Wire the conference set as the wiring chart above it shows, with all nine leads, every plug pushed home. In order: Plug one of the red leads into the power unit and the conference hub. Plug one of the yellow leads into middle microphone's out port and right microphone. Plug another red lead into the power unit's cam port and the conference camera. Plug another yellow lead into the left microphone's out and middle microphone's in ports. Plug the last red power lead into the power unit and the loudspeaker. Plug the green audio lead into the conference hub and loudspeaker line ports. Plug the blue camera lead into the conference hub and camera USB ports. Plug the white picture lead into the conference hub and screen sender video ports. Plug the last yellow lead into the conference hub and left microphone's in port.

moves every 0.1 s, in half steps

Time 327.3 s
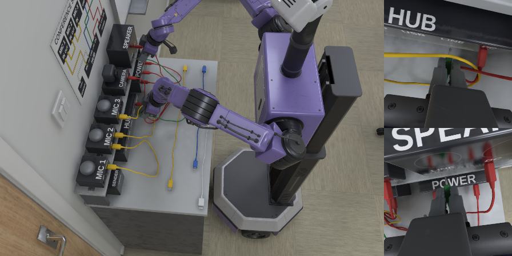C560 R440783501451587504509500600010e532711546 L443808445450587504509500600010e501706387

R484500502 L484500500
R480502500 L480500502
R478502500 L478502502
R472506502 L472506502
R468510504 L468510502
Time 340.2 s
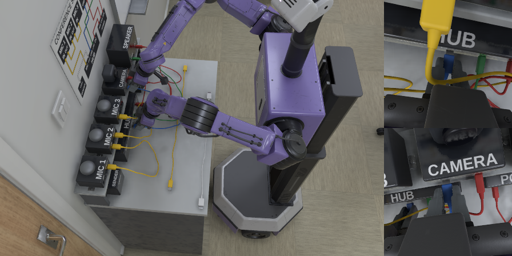C560 R433783462452587505509500600016e511710520 L438808432452588505509500600016e500704378

R470512504 L470512502
R468514504 L468512502
L470512502
R474512504 L476510502
R488506502 L490506500e506494508
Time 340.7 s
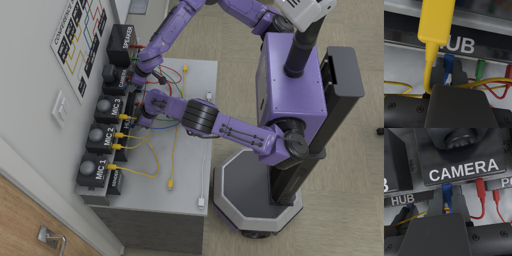C560 R431783462451587505509500600016e510711519 L437808432452588505509500600016e499706378

R498502500 L500500500e510484506
R504498500 L504498498
R506498500 L506496498
R506496500 L506496498
L506496498
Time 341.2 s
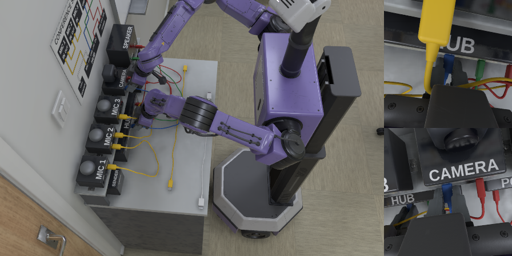C560 R431783462451587504509500600016e511710520 L437808432452588505510500600016e500704379

hold
hold
R506496500500500500512 L506496498498498500512
hold
hold
L504498500500500500500
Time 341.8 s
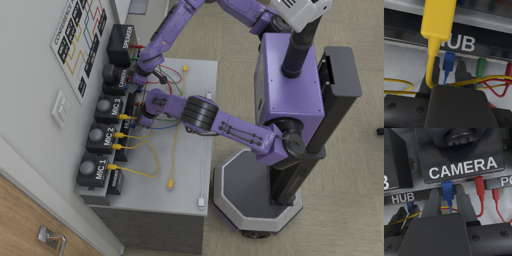C560 R432783462451587504509500600028e512710521 L438808432452588504509500600028e500703379

hold
R500498500 L502498500
R506492498 L508492500
R522480496 L522480498
R536472498 L536470494
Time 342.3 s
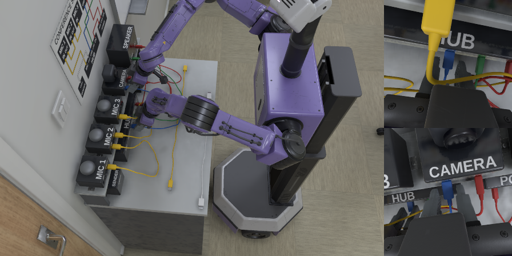C560 R433782462451587504509500600028e512709521 L439807432452588504509500600028e501702379

R552466505500504500500 L554466485500498500500
R564468515502508500500e532476534 L566466471500492500500
R574476523502518500500 L572474453500482500500
R578486527500528500500 L571480439500472500500
R578500527500538500500 L563490425500464500500
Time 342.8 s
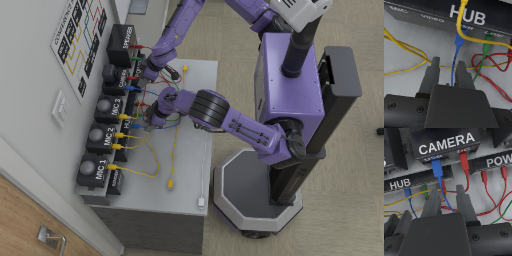C560 R444777464451587507514500599028e518705527 L450801427451587502504500600028e507692375

R576514523500544500500 L557496417498458500500
R576524519502546500500 L553500413498454500500
R574530517502548500500 L551502410498452500500
R576532515500548498500 L551502410498452500500
R576532513500548498500 L551504412498452500500
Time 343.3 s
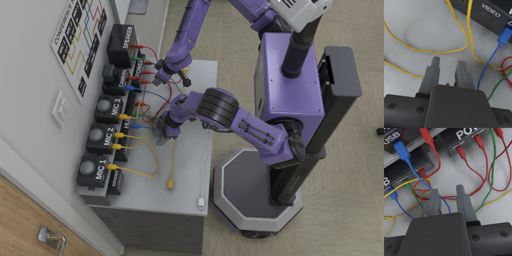C560 R461780469456587523546500589028e519702526 L462800409453587486472500596028e512686371

R576532509500548500500 L551502418498452500500
R576532505502548500500 L551504420500452500500
R574532505502548500500 L551502420500452500500e516484486
R576532505500548500500 L553504421500452500500e514486484
R576532507500548500500 L553502419498452500500
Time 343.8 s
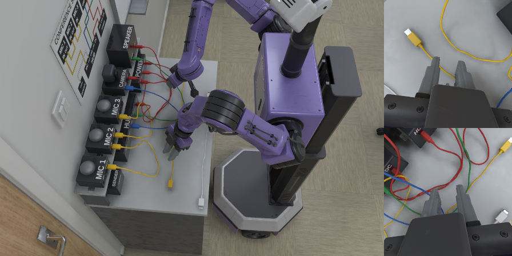C560 R474786470465587535570500571028e517701522 L471801394459587473445500584028e515682368

R578532509500548500500 L555502421498452500500
R576532507500548498500 L555502423498452500500
R576532503500548498500 L555504425498452500500
R576532497500548498500e478530490 L555502429498452500500
R576530495500548500500 L555502431498454500500
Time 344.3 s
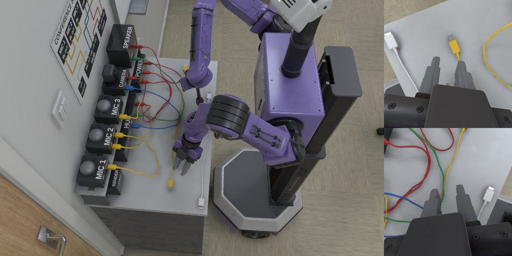C560 R491793472480587545591500541028e513705519 L483801377471587460419500558028e517680362

R578532493500548500500 L557502435500454500500
R578532493500548500500 L557502435500454500500
R576534491500548500500 L557506437500452500500
R570536493500548500500 L557512441498454500500
R560544495500542500500 L554524451498458500500
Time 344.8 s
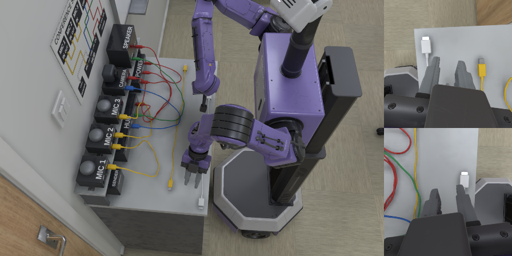C560 R507800470496587550600500508028e509713517 L495802364485587453404500529028e519680355

R546552498500536498500 L550536462498464500500
R528552502500524498500 L540540476500474500500
R514544502500516498500 L530538486e472522512
R504528502 L518524494500494500500
hold
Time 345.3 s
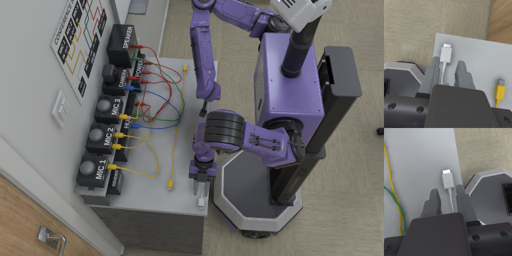C560 R513809470505587550600499490028e506721516 L503809359494587450401500512028e514684355

hold
hold
R500500500
L500500500
R500502502 L500502500
R500506504 L500506498500498500500
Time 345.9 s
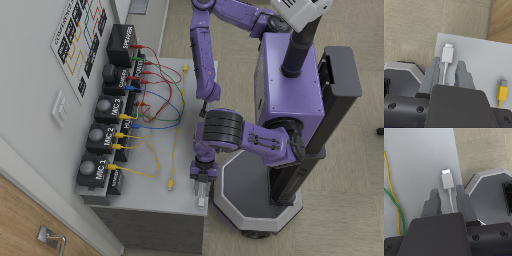C560 R513810470505587550599500490028e506722516 L503810359494587450401500512028e514684356

R502514508500498502500 L498514496
R502522512 L498522492500496500500
R502530516 L498530488500496500500
R502538522500498500500 L498538482500496500500
R502538522 L498538480
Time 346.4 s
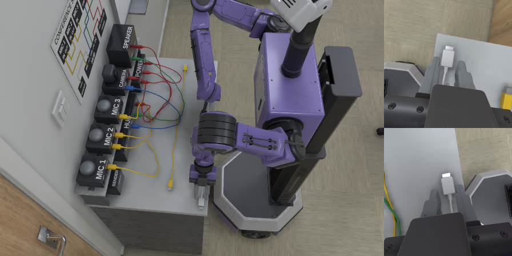C560 R513815473504587550600500491028e506724517 L503815357495587450400500509028e511688356

R502532518 L498532484500498500500
R502520512 L500520488
hold
hold
hold
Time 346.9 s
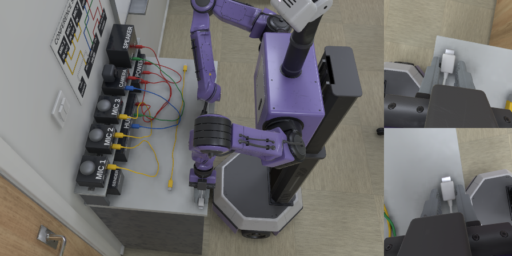C560 R513818475504587549600500492028e506726519 L503818355495587450400500509028e508691356

R500502502500500500472 L500502498500500500473
hold
hold
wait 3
R500494500 L498494500
R498484498 L498482502
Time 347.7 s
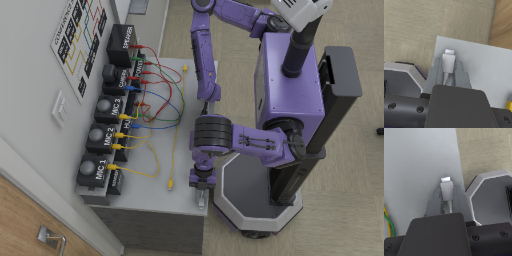C560 R513818475504587549600500491020e506726519 L503818355495587450400500509020e508691356

R494464492502496500500 L496464506500504500500
R488446484502492500500 L490448508500508500500
R474432474500482500500 L476440508500518500500
R460428464500470500500e502450476 L462440506500530498500
R446428455500460500500 L446442505500540498500
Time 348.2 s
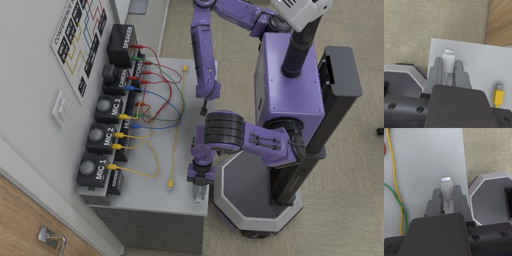C560 R510808472500587550600500500020e507718517 L499809356491587451401500517020e515683354

R438428451500452498500 L438446505500548498500
R435430447500450500500 L434446505500550500500
R433434445500448500500 L434446505500552500500
R433450439500448500500 L434446505500552500500
R429470435500448500500 L434452505500552500500
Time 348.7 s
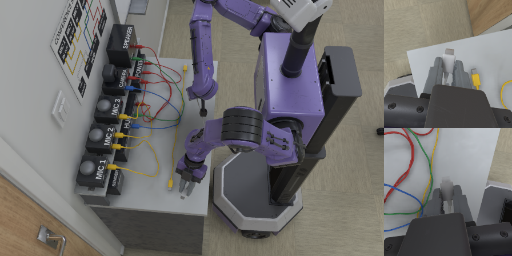C560 R497795461484587547594500533020e508708509 L487798357476587457413501549020e526676351

R429492427500448500500 L434468503500552500500
R427508423500448500500 L432488505500552500500
R427518419500448500500 L432512505500552500500
R427522415498448500500 L432530507500552500500
R427522411498448500500 L434542509500552500500
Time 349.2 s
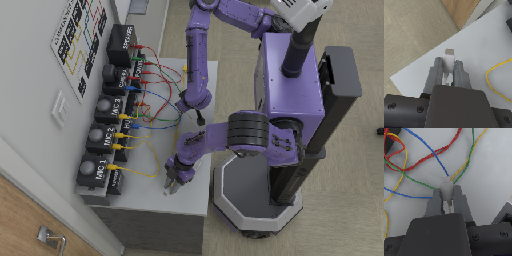C560 R484795447470587540579499562020e506707498 L474795358464587467433501575020e527676348

R427522407498448502500 L434548513502552500500
R427522407498448502500 L436546517502552498500
R427524411498448502500 L436540517502554498500
R423522427498446500500 L434528519500554500500
R417520445498446500500 L434520521502554500500
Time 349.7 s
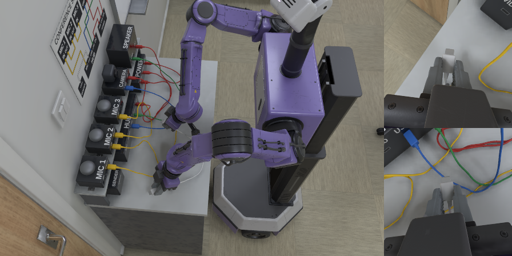C560 R469799429458587526552499585020e503712487 L461804361456588482465501594020e518683347

R412518467498446500500 L434514521502552500500
R408516481498448500500 L434510521502550500500
R410518489498454500500 L432508521500546500500
R414522489498460500500e490542514 L432508521500540500500
R428528483498472500500e490546498 L434508525500528500500
